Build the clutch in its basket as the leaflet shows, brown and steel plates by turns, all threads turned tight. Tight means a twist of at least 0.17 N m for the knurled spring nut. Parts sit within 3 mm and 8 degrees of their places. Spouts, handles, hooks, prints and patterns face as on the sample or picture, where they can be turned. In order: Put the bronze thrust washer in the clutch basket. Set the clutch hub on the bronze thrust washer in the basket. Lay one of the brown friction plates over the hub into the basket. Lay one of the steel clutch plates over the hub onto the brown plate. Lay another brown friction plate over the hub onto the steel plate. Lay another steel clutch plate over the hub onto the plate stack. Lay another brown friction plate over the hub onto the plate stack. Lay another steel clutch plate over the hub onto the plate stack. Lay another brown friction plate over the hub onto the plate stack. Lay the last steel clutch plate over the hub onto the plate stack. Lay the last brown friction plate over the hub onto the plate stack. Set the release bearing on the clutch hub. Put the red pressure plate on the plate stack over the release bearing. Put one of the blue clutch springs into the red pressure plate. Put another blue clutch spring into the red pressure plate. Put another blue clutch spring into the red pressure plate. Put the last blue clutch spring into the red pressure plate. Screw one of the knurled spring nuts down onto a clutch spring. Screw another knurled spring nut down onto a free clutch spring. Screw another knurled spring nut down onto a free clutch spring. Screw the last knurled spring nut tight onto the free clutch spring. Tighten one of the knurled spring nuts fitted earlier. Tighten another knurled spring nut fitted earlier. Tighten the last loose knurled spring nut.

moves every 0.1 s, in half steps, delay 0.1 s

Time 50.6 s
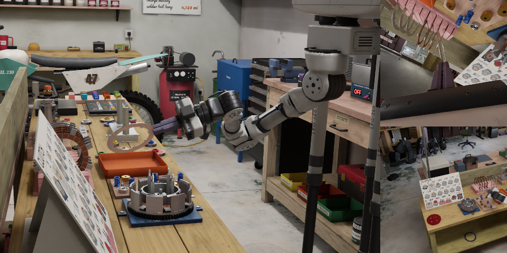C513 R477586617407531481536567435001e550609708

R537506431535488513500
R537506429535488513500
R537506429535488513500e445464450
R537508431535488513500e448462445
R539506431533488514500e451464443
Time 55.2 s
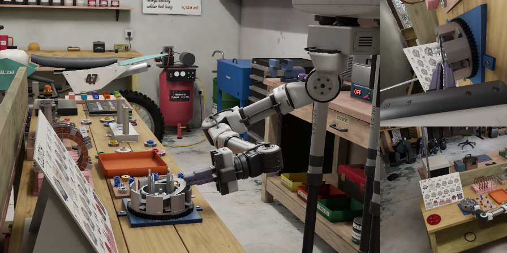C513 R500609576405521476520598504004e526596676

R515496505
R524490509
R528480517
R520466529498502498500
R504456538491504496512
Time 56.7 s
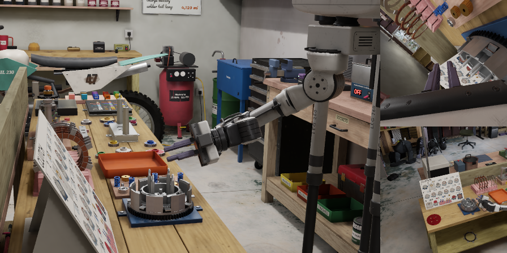C513 R485597596406527480533582454016e537604695

R445492532465512487500e523520514
R446492534463512487500e521518512
R448492533463512487500
R447494531465512489500
R445494532465512489500
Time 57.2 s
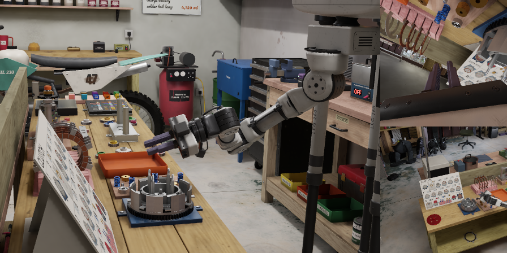C513 R472595604407532481535559427016e543610698

R445492532465512487500
R447492531463512487500
R447492531465512487500e504506497
R447494531465512489500e502504498
R447492531465510489500
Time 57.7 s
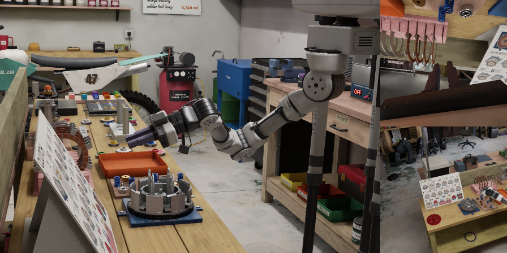C513 R458593612409536480531529409016e546614696

R446496527467510488500
R445498521471510490500
R447508509480506494500
R449514500489504496500
R460514496496502499500
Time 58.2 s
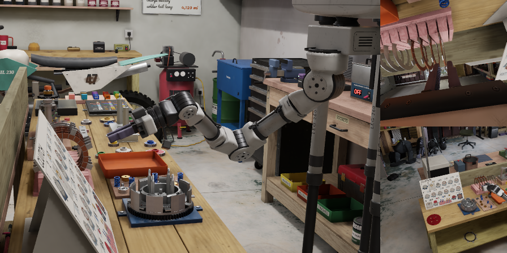C513 R444593618411539478525502403016e545614694

R474508495
R489504496
hold
R500500500
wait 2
R498502500e497494505
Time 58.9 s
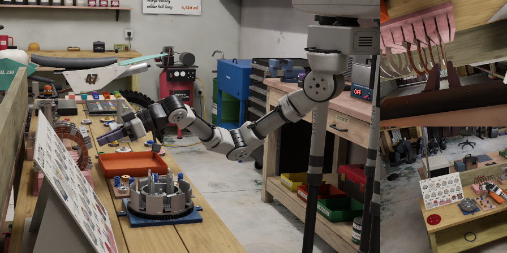C513 R438595617411539478524500403016e543613692

R494504499
R487506497
R483508495
R481508496
R483508495
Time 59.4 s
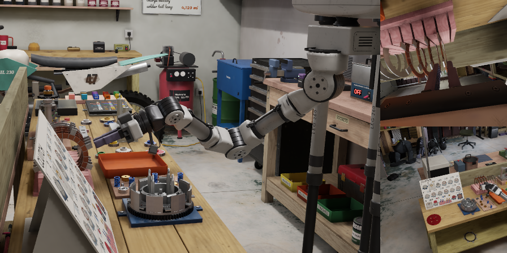C513 R435596616411539478524500403016e542612692

R487506497
R491504498
R494502499
hold
hold
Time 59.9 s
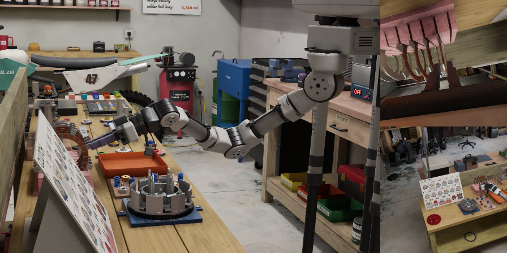C513 R433598616411539478524500403016e541611690

R502500500500500500484
hold
hold
hold
hold
hold
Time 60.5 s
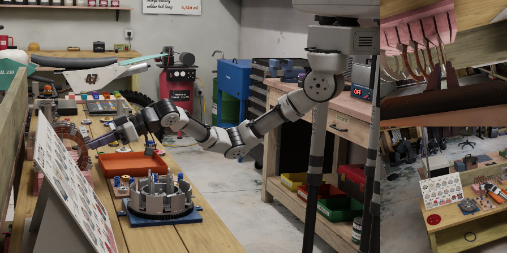C513 R433598616411539478524500403005e541611690

hold
hold
R500492500
R500482500
R500458498
R502440498500498502500e477468507
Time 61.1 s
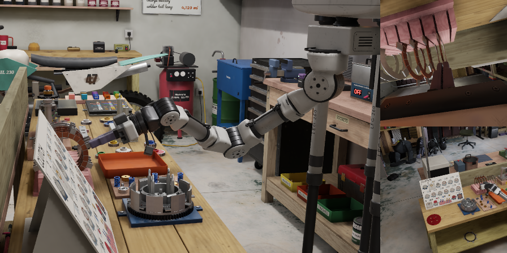C513 R433596616411539478524500403001e540610690

R511436494505498503500e477464509
R522444489511496506500
R539468480522494510500
R552492473529492514500
R559508470534492517500
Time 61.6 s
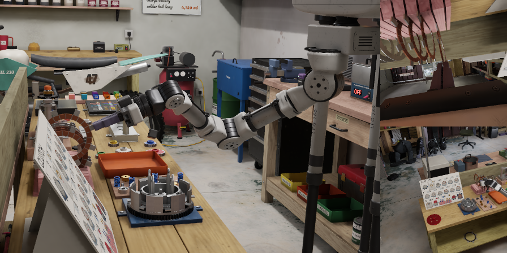C513 R437583613410538479526509404001e535603692

R561510467536492517500e504502507
R563512467536492515500e500496508
R563510467536492515500
R563510467536490517500
R562510465538490517500
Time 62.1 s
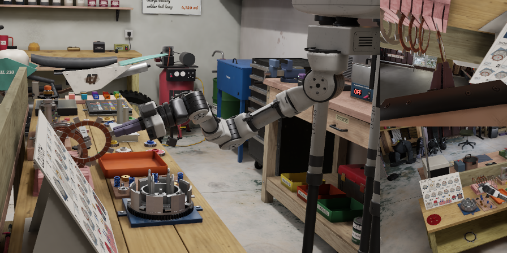C513 R453585605406531483530541414001e536604693

R563510467536490515500
R564510464536492515500e487482497
R563510467536492517500e483478495
R562510465536492517500e480478490
R562510465536490515500e481480486
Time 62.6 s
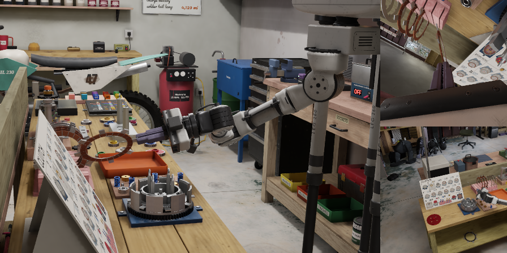C513 R469588597404522483528570434001e534601693

R564510464536490515500e480478480
R564510464536492515500e477476476
R564512464536492515500
R562510465536492517500
R562510465536490517500
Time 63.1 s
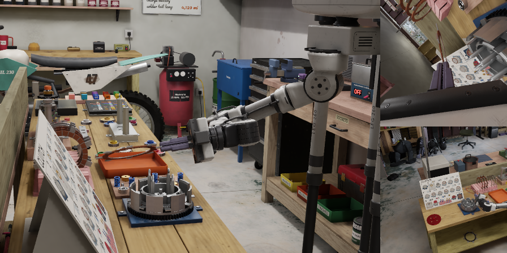C513 R485590588403515481521590462001e529595688

R564508464536490515500
R562510465536492515500
R555514468531492514500
R544516475525494511500e484482460
R527516484516496507500
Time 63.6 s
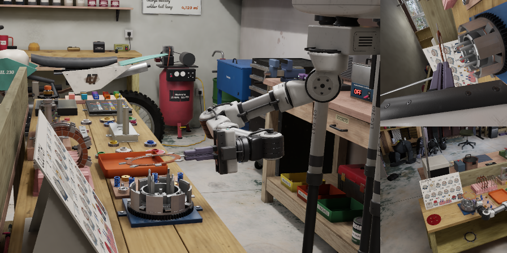C513 R501593579403507477509599493001e523590677

R514514491509498504500
hold
hold
hold
hold
hold
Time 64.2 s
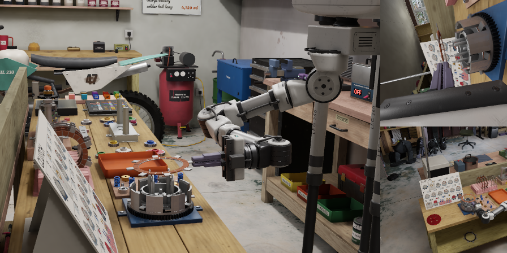C513 R505596577403506476506600501001e522589673

R500508500
R500518500
R500534502
R500544502498500500500
R500548502
R500542502
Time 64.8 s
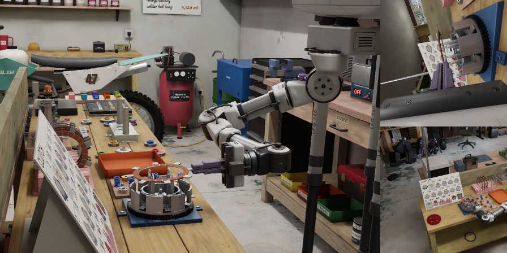C513 R505602577403506476506600501001e523591674

R500534500
R500528500
R500524500
R500522500
R500522500e502502498
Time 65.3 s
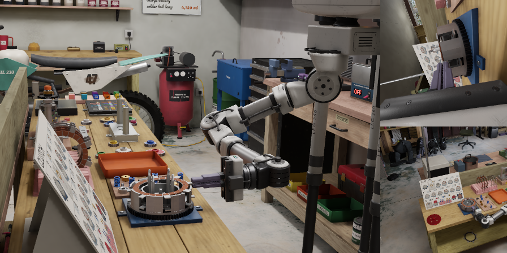C513 R505610578403506476506600500001e525595674

R500522500
R498516500
R500510500
R500504500
hold
